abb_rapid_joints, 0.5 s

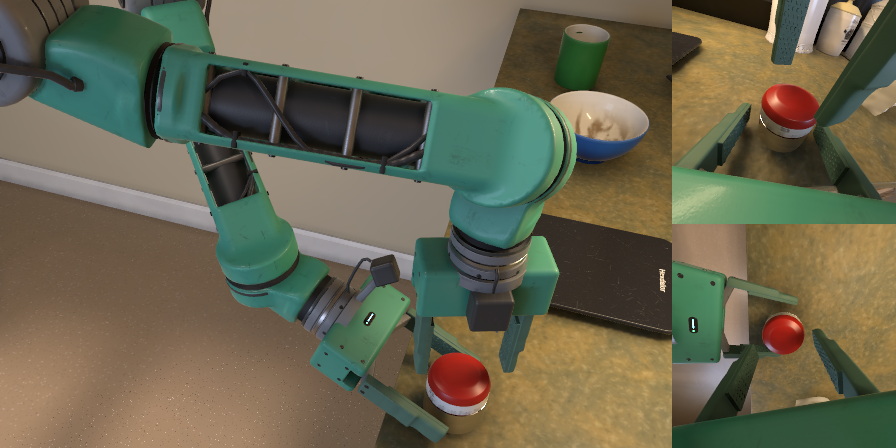R joints -13 15 49 20 148 102 48, 563 -106 82, 0 0 -100, 92 39 0, 72. L joints -43 9 17 38 78 39 96, 559 -105 23, 93 -12 -34, -12 -99 0, 84. Torso joints 595. Base. Camera 591 -531 593, -27 71 -64, 93 37 1
T_ROB_R: MoveAbsJ [-12.9,15.3,49.2,20.2,148.5,102.0,48.0], vmax, fine, tool0;
T_ROB_R: g_MoveTo 72.0;
T_ROB_L: MoveAbsJ [-43.1,9.3,17.4,38.0,78.4,39.0,95.7], vmax, fine, tool0;
T_ROB_L: g_MoveTo 84.0;
Set_torso [594.9];
Set_base [0.0,0.0,0.0];

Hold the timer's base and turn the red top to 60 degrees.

T_ROB_R: MoveAbsJ [-13.0,17.0,46.3,18.0,150.5,97.4,50.1], vmax, fine, tool0;
T_ROB_L: MoveAbsJ [-42.9,10.6,16.2,37.1,77.6,38.1,97.3], vmax, fine, tool0;
T_ROB_L: g_MoveTo 52.0;
Set_torso [596.5];
Set_base [-0.1,0.0,0.0];
